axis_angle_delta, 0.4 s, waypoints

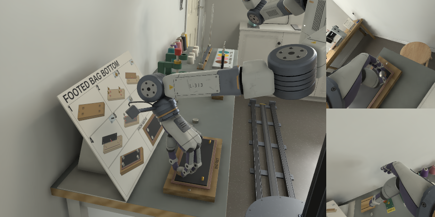R 544 -362 459, 49 66 -57, 75 -65 -11, 96, tips 15 -12 123, 21 106 124, 4 106 125, -13 107 122, -28 104 102. L 559 423 51, 0 0 -100, 82 -57 0, 15, tips 15 -30 124, 24 -60 126, 7 -60 125, -10 -42 57, -22 -41 52. Base. Camera 576 1036 515, 5 -90 -43, -100 -6 2

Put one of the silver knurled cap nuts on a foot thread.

right position: 0.0 0.0 0.0; rotation: 0.11 -0.16 0.98 0.1
left position: -0.1 0.0 -0.8; gripper: 0.0; thumb: 0.1 -0.8 -0.2; index: -0.1 0.4 -0.1; middle: 0.0 0.3 -0.1; ring: 0.0 0.0 0.0; little: 0.0 0.0 0.0
base: 0.0 0.0 0.0
